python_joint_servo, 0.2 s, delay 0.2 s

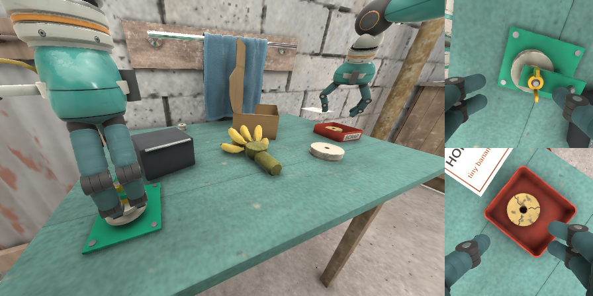R joints 78 90 -58 85 78 -74 156, 570 -534 103, 24 -24 -94, -73 -69 -1, 59, tips 0 -39 145, 12 38 147, -12 38 147. L joints 100 49 -72 126 -97 90 117, 370 59 76, 1 0 -100, 94 33 1, 67, tips 0 43 143, 12 -41 144, -12 -40 143. Torso joints 395. Base. Head -15 26. Camera 186 -24 202, 87 -24 -43, -26 -97 0
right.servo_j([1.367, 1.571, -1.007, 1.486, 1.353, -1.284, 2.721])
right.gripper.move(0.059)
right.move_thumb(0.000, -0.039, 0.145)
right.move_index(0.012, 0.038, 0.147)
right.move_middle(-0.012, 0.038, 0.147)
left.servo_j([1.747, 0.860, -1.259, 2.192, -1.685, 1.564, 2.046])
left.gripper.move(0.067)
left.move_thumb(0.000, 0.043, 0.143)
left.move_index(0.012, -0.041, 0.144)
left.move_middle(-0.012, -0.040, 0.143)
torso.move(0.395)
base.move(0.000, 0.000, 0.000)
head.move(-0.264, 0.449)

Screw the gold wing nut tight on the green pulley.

right.gripper.move(0.060)
right.move_thumb(0.000, -0.038, 0.145)
right.move_middle(-0.012, 0.039, 0.147)
left.servo_j([1.735, 0.911, -1.255, 2.178, -1.680, 1.549, 1.852])
left.gripper.move(0.035)
left.move_thumb(0.000, 0.030, 0.129)
left.move_index(0.012, -0.022, 0.130)
left.move_middle(-0.012, -0.023, 0.130)
head.move(-0.267, 0.449)
